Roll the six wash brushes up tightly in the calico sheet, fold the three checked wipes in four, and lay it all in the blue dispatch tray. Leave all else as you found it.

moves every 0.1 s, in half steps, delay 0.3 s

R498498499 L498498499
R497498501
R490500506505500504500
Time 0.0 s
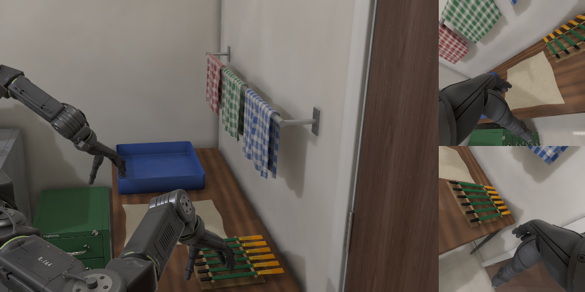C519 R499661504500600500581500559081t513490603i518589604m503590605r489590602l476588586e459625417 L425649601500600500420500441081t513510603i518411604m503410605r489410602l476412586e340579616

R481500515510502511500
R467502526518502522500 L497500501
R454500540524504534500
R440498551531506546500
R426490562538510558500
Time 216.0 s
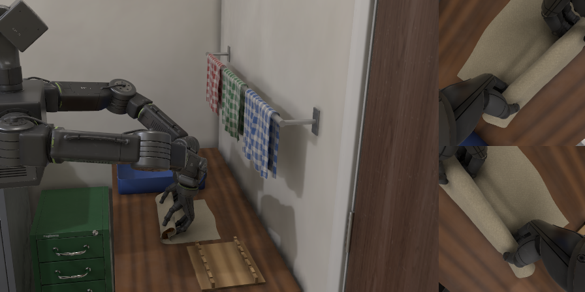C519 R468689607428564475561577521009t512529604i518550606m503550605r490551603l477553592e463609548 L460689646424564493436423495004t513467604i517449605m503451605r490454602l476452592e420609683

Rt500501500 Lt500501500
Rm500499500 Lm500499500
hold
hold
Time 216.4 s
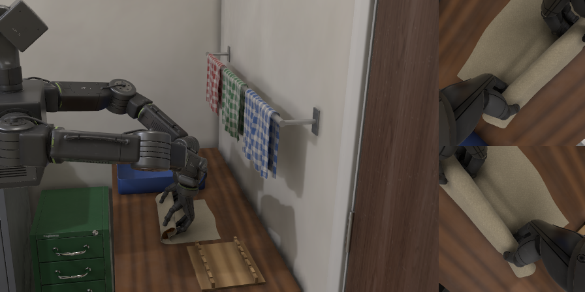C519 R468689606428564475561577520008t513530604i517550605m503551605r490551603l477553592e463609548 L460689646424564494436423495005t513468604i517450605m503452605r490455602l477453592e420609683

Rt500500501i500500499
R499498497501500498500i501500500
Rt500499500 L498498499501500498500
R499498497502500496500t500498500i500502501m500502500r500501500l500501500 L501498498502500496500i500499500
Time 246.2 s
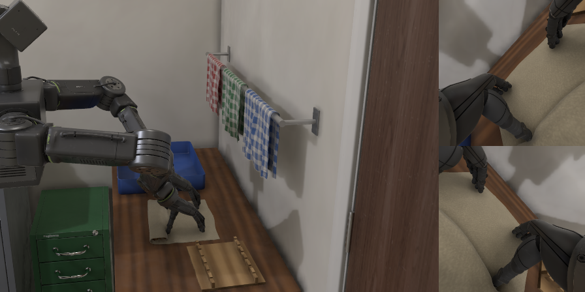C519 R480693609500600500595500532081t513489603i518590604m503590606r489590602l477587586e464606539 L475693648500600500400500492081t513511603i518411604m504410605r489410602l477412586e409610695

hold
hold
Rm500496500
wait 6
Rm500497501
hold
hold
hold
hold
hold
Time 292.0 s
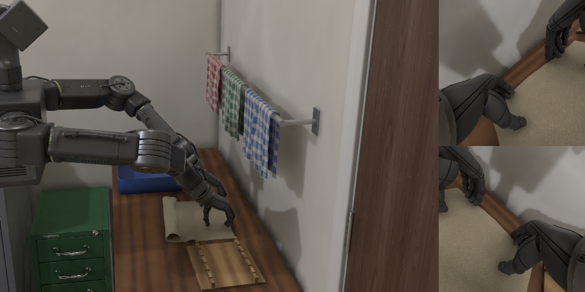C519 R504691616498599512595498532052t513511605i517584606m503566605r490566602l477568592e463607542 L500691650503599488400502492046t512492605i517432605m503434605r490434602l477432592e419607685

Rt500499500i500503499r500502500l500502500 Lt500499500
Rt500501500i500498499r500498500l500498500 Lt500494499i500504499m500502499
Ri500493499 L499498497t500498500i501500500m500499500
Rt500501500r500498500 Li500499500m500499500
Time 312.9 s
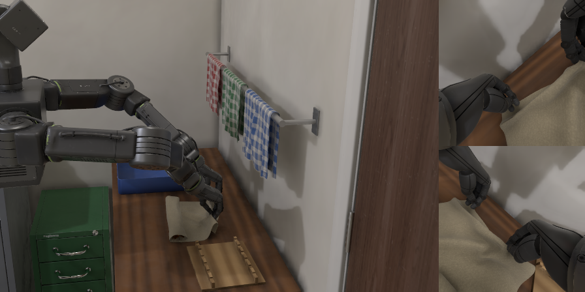C519 R499683615499599512595497532000t514544599i518551606m503545604r490540600l477543592e464603536 L501687650504599489400503492000t512449598i518460602m504464600r489452602l477451592e418607686

L495496497501500498500t498522507i502491503m499489505r500501500l500501500
Lt497527507i503486504m499485505r500496500l500496500
L496498498t497522506i502492503m499491504r500501500l500501500
Lt497527505i503487503m499487503r500495500l500495500
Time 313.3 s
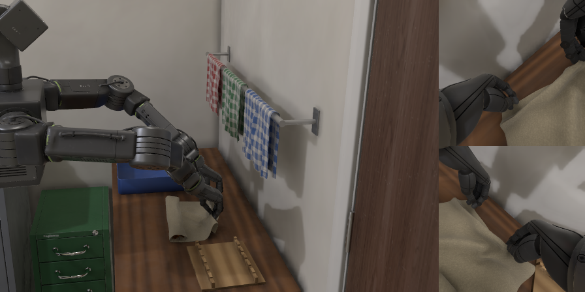C519 R499683615499599512595497532000t514544599i518551606m503545604r490540600l477543592e464603536 L500686650504599489400503492000t512450599i519458600m503460599r489448602l476447592e418607686

L496498498t499509501i501497501m500497501r501500500l501500500
L496496498t501508500i499494501m501493501r500495500l501495500
Lt501510500i498491501m501490501r500491500l500491500
Lt501511500i498489501m501488501r500490500l500489500
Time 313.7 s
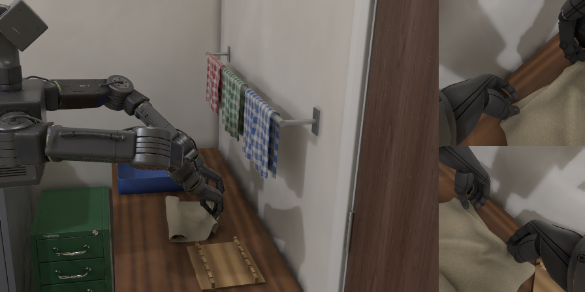C519 R499683615499599512595497532000t514544599i518551606m503545604r490540600l477543592e464603536 L500686650504599489400503492013t510473605i522447604m502448604r489446602l476445592e417607687

Lt501508500i498492500r500492500l500492500
hold
Lt501501500i499499500m500499500
Li499500500r500499500
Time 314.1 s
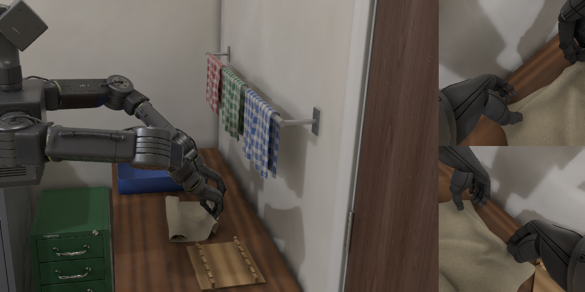C519 R499683615499599512595497532000t514544599i518551606m503545604r490540600l477543592e464603536 L500686650504599489400503492036t510485605i520437605m503437605r490437602l477435592e417607687

hold
Lt501500499i499500500
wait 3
L496500500
L494504499
L492508498
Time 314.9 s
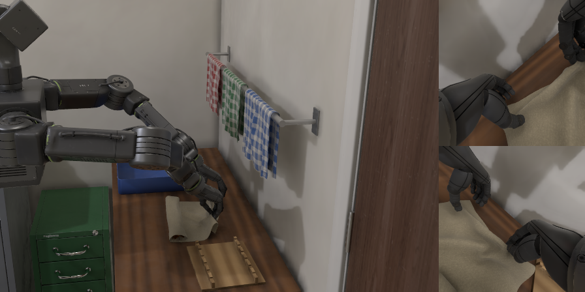C519 R499683615499599512595497532000t514544599i518551606m503545604r490540600l477543592e464603536 L500686650504599489400503492043t512488604i518433605m503433605r489433602l477432592e417607687

L492512498498500499500
L490516497
L490518497
L490518497
L495516497
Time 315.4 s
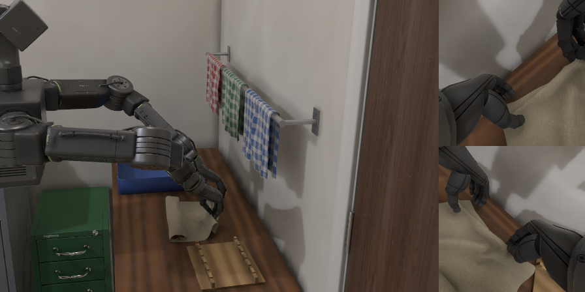C519 R499683615499599512595497532000t514544599i518551606m503545604r490540600l477543592e464603536 L499687650504599489400503492043t512488604i518433605m503433605r489433602l477432592e417608687

L496514498
L496512498
L496510498
L498508499t501497500i500503500m500503500r500502500l500501500
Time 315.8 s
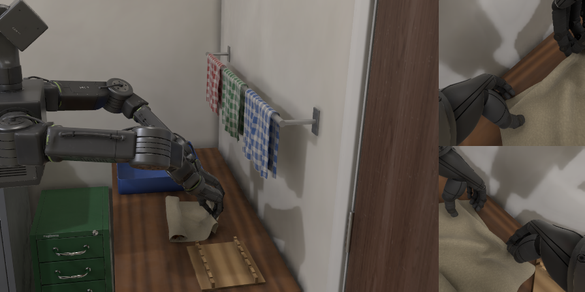C519 R499683615499599512595497532000t514544599i518551606m503545604r490540600l477543592e464603536 L498690649505599488400504492043t512488604i518433605m503433605r489433602l477432592e416610687

L498506499t501496500i500502500m500501500l500502500
L498504499t500498500m500502500l500500499
L496502498t500497500i500502500l500501500
Lt500500501i500501500
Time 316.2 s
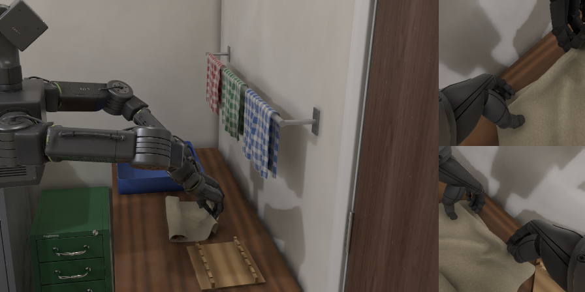C519 R499683615499599512595497532000t514544599i518551606m503545604r490540600l477543592e464603536 L498692649505599488400504492042t512488604i518434605m503434605r490434602l477432592e416612687

Lt500501500l500501500
Lt500499500i500502500m500503500r500503500l500502500
Lt500496500m500502500r500506500l500506500
Lt501491499i500504500
Lt501487498i500506499m500503499r500504500l500505500
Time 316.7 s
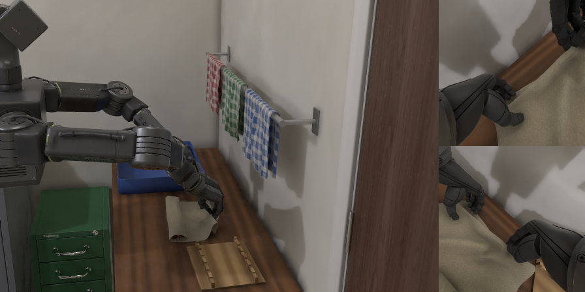C519 R499683615499599512595497532000t514544599i518551606m503545604r490540600l477543592e464603536 L498693649505599488400504492036t513485605i518436605m503435605r490435602l477434592e416612687

Li500506499m500504499r500503500l500503500
Lt500492498i500505499m500505499r500504500l500503500
Lt499506502i500500501m500501501r500501500l500500499
L496498498t499505502i500498501m500499501r500502500l500502500
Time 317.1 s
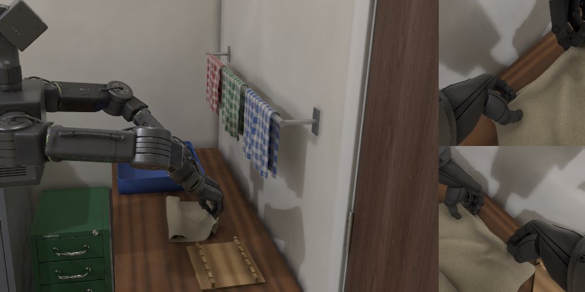C519 R499683615499599512595497532000t514544599i518551606m503545604r490540600l477543592e464603536 L498693649505599488400504492025t513477604i518440605m503438605r490441602l477439592e416612687

Lt500499500i500501500m500500501r500502500l500502500
Lt501491498i500505499m500502500r500503500l500503500
Lt500494499i500503500
Lt500494498i500504499m500503499r500502500l500502500
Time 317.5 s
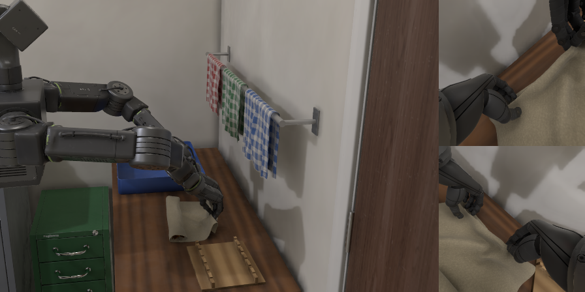C519 R499683615499599512595497532000t514544599i518551606m503545604r490540600l477543592e464603536 L498693649505599488400504492021t513475604i518443605m503441605r490444602l477442591e416612687

L496500498t500495498i500503499m500503499r500502500l500503500
Lt500495498i500504499r500502500
hold
Lt500498500m500501500
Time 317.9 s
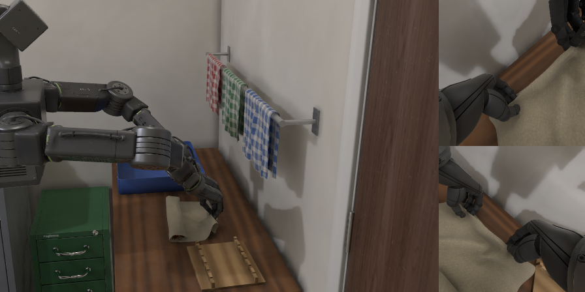C519 R499683615499599512595497532000t514544599i518551606m503545604r490540600l477543592e464603536 L498693649505599488400504492011t513468603i518447605m503443605r490447602l477445592e416612687

hold
Lm500501500r500501500l500501500
Lt500498500i500502500m500502500
Lr500501500l500501500
Lt500497499r500501500l500501500
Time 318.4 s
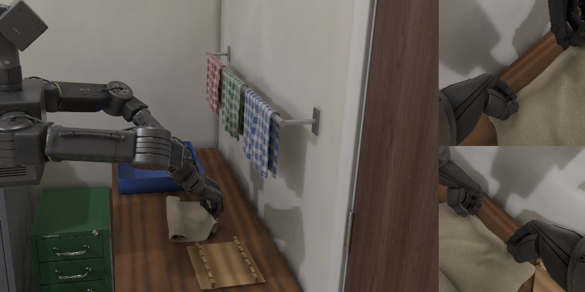C519 R499683615499599512595497532000t514544599i518551606m503545604r490540600l477543592e464603536 L497693649505599488400504492003t513464602i518450604m503446604r490449602l477448592e416612687

Li500502499m500502500r500502500l500502500
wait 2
Li499503500
hold
Lt501497499
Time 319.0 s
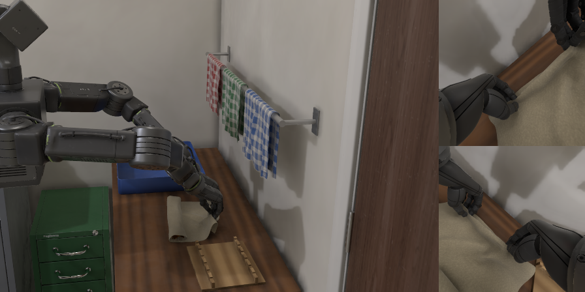C519 R499683615499599512595497532000t514544599i518551606m503545604r490540600l477543592e464603536 L498693649505599488400504492001t513463601i518451604m503448604r490451602l477450592e416612687

Lt501496499i500503499m500501500r500501500l500501500
hold
Li500503499
Lm500501500r500501500
Lt501496499i500504499
hold
Lt501495499l500501500
Lm500501500r500501500
Li500505498
Lt501495498m500502500l501501500
Lr500501500
Ll500501500
Lt500495498
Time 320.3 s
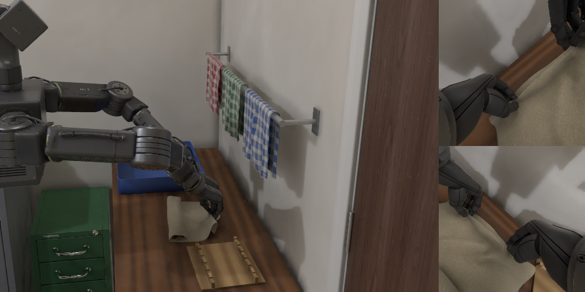C519 R499683615499599512595497532000t514544599i518551606m503545604r490540600l477543592e464603536 L497693649505599488400504492000t513463603i518451605m503450604r490454602l476452591e416612687

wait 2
R498496499 L496496498
R496494498 L494490499e503490499
R494490499 L492480498
R492486498 L488472497
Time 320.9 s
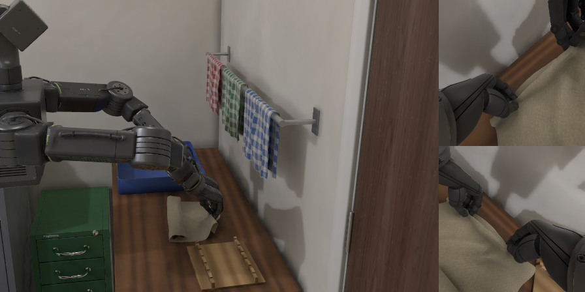C519 R499683615499599512595497532000t514544599i518551606m503545604r490540600l477543592e464603536 L497693649505599488400504492000t513462602i518451605m503451604r490455602l477453591e416612687

R489480499 L483462494
R486476498 L478458496
R479472497 L472454493
R474468494 L468452493
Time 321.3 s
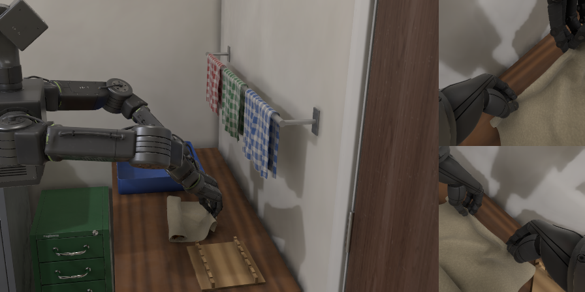C519 R498681615499599512595497532000t514544599i518551606m503545604r490540600l477543592e464602536 L496690649505599488400504492000t513462602i518451605m503451604r490455602l477453591e416610688

R468464493 L462454491
R462464491 L458456491e481468522
R458466491501500498500e498476486 L454462489e480474519
R453468491 L453468491503500499500
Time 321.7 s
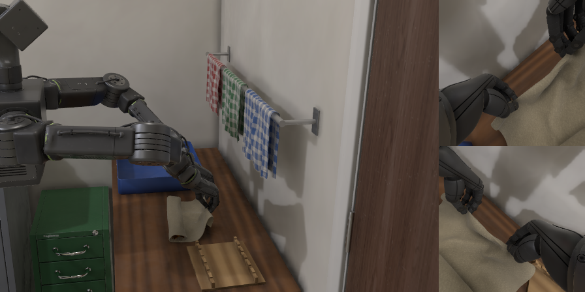C519 R495677614499599512595497532000t514544599i518551606m503545604r490540600l477543592e464600534 L492683648505599488400504491000t513462602i518451605m503451604r490455602l477453591e413606692

R450472489 L452470490
R448476488 L450476489
R448480488499500497500 L450480489501500498500
R448486488 L451484487
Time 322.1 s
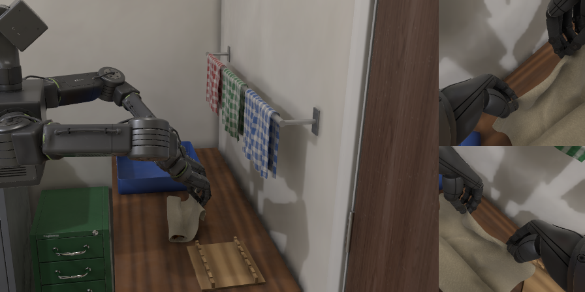C519 R488672613500599513595496532000t514544599i518551606m503545604r490540600l477543592e464596532 L485677647505599489400504491000t513462602i518451605m503451604r490455602l477453591e409602696

R446494487 L452490488499500497500
R443504488501500498500e500506500 L452498488
R442512487502500496500e501510503 L452506488499500497500
R442518487e501516507 L452512490502502496500
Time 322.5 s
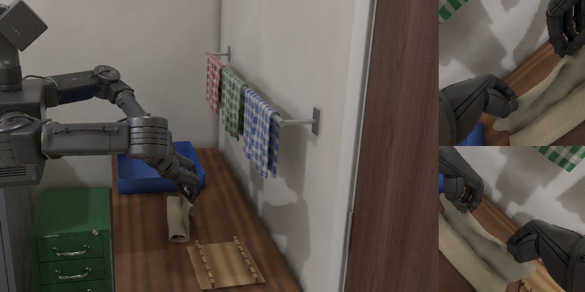C519 R480669611501599512595495532000t514544599i518551606m503545604r490540600l477543592e463594529 L477674645506599489401505491000t513462602i518451605m503451604r490455602l477453591e405601699

R446520487502498496500e501516507 L456514490
R452520488e500520509 L460512492502500496500
R464514492 L470510492
R474510494501500498500 L478506494
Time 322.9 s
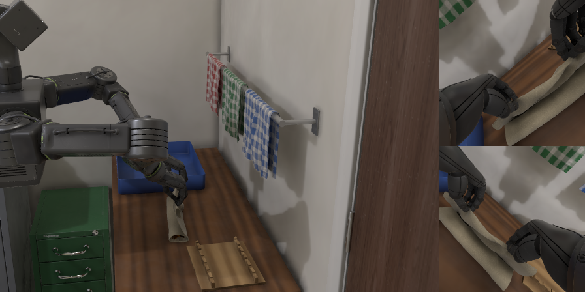C519 R471671609503599513595493532000t514544599i518551606m503545604r490540600l477543592e463596529 L470675644508599490401507492000t513462602i518451605m503451604r490455602l477453591e401603702

hold
hold
R496500498
hold
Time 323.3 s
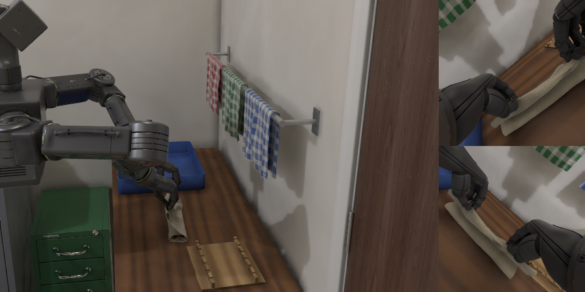C519 R465673608504599514594491532000t514544599i518551606m503545604r490540600l477543592e464598530 L465676642509599490401509492000t513462602i518451605m503451604r490455602l477453591e399605703

hold
R496500498 L496500500
R495504497 L495502502
R490508497499500497500 L492506503499500497500
R488514497 L488510506
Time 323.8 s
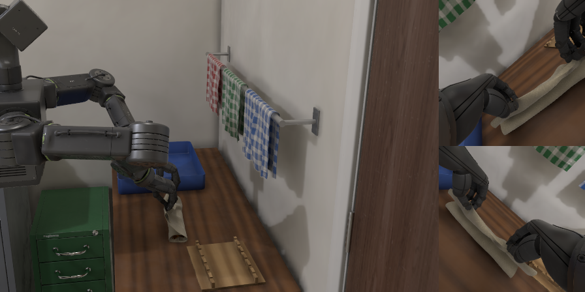C519 R465673608505599514594491532000t514544599i518551606m503545604r490540600l477543592e464599530 L465676642509599490401508492000t513462602i518451605m503451604r490455602l477453591e399605703

R484518497 L485514508500500496500
R482522496500500496500 L482516509e488508506
R480524495 L480518508502502496500
R481526493 L481520507502502496500
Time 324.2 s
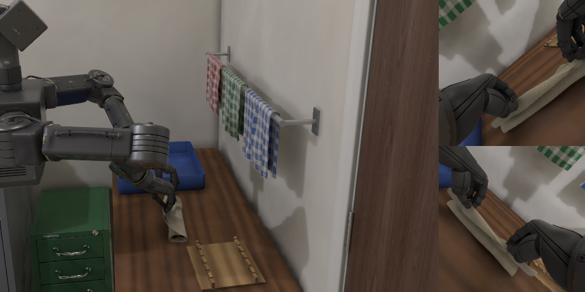C519 R464675608506599513594490532000t514544599i518551606m503545604r490540600l477543592e464600531 L464678643510599489401509492000t513462602i518451605m503451604r490455602l477453591e397606704

R481530493502500496500 L482522505500500496500
R483534494 L483524503500500496500
R485536495500500496500e498530513 L487526500
R487536496e499522515 L487526498502500496500
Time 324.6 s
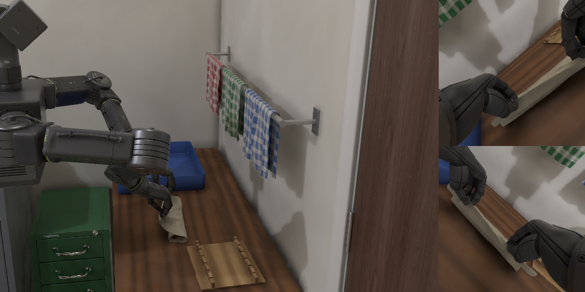C519 R461679607507599514594489532000t514544599i518551606m503545604r490540600l477543592e464603532 L461681645512599490401511492000t513462602i518451605m503451604r490455602l477453591e395608705

R489532495500500496500 L489524499i499506498
R491530496 L491522500502500496500
R494526495 L493518501
R494522495501502498500 L496514500502500496500
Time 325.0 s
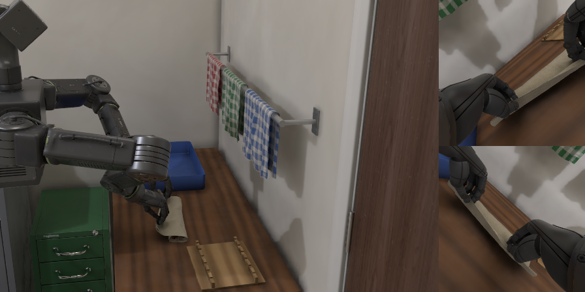C519 R459685607509599514594487532000t514544599i518551606m503545604r490540600l477543592e464608534 L459685645514598490401513492000t513462602i518451605m503451604r490455602l477453591e394611705

R496514494 L496510500
R497510496
L497502501
L500500500
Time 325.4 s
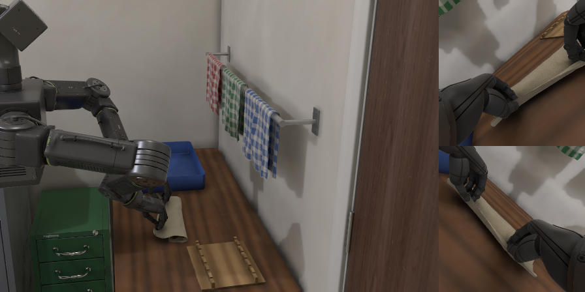C519 R458689607511598514594485532000t514544599i518551606m503545604r490540600l477543592e463612536 L458688645516598490401515493000t513462602i518451605m503451604r490455602l477453591e393614705

R500500496
hold
hold
hold
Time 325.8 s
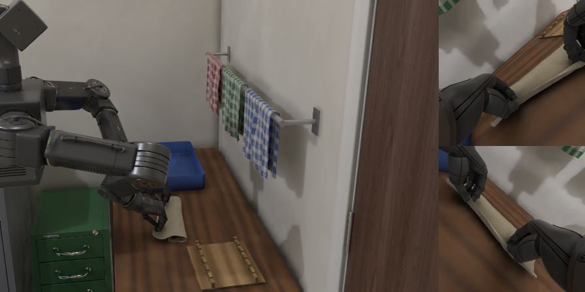C519 R458690607511598514594485532000t514544599i518551606m503545604r490540600l477543592e463613536 L458689645516598491401515493000t513462602i518451605m503451604r490455602l477453591e393615705

hold
hold
hold
hold
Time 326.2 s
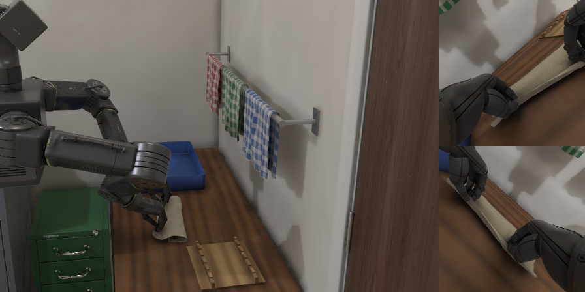C519 R458690607511598514594485532000t514544599i518551606m503545604r490540600l477543592e463613536 L458689645516598491401515493000t513462602i518451605m503451604r490455602l477453591e393615705

hold
Rt504522485
Rt502515491i499479491m501494497r500502501l500502500 L498498499500498500500
Rt500499501i499490497m501500500r500507502l500505500
Rt498486505i501498499m500504501r500510502l500507500 L497498496t500498499i499505499r500499500l500499500
R498498495501498498500t498484505i501498499m499505501l500506500 Lt500505501i500501500m500499500r500495500l500495500
Rt497481505i501500499m499506501r500506501l500506500 L498498495t499510502i500498500m500498501r500494500l500494500
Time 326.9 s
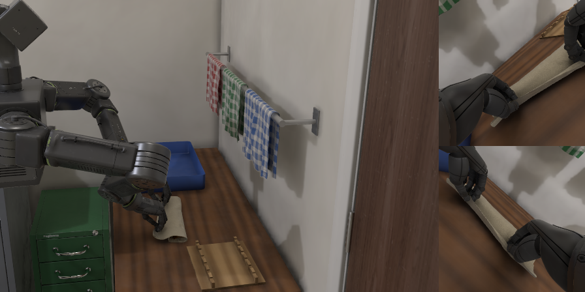C519 R458690607511598514594485532000t514544599i516551606m504545604r490541600l477544592e463613536 L458689644516598491401515492000t513462602i518451605m503451604r490455602l477453591e393615705

Rt499490502m500503501 L497498492t500510502i500497500m500497501r500494500l500495500
Rt500495500i500504500m500503500r500504500l500505500 Lt500508501i500495500m500496500r500495500l500495500
R496498498t500500499i500502500m500501500r500502500l500502500 L496498494501498498500i500497500m500498500r500497500l500497500
R496494498t500497499i500505500m500505500r500505500l500505500 L495496496t500505500i500495500m500495500r500495500l500495500
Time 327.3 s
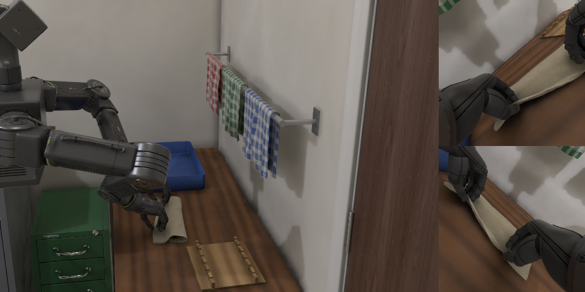C519 R458690606511598515593484532012t512527605i518550605m503551605r490551602l477552592e463613535 L458689644516598491402515492007t513469604i518450605m503450605r490450602l477448591e393615705

R496492498t500499500i500502500m500502500r500502500l500502500 L495494496t500503500i500497500m500497500r500497500l500497500
R497490496t500494500i500506500m500506500r500506500l500506500 L495490497500500500500t500506500i500494500m500494500r500495500l500494500
R497488496t500498500i500503500m500502500r500502500l500502500 L495490497t500503500i500497500m500498500r500498500l500497500
R499486497t500493500i500507500m500507500r500507500l500506500 L495488497t500506500i500494500m500494500r500494500l500494500e502490501
